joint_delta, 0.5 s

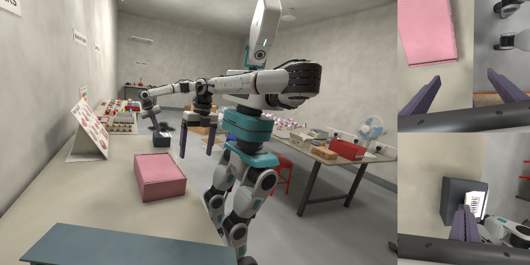R joints 75 50 -90 62 94 -100 107, 436 -412 847, -42 3 -91, -90 6 42, 1. L joints 104 45 -108 113 96 -79 -20, 415 187 946, 0 0 -100, -100 -6 0, 108. Torso joints 386. Base. Camera 704 784 1236, -42 -86 -29, -91 40 13

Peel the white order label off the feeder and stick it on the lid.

R518695507823446634625499 L499500500500499501500500 B500500500
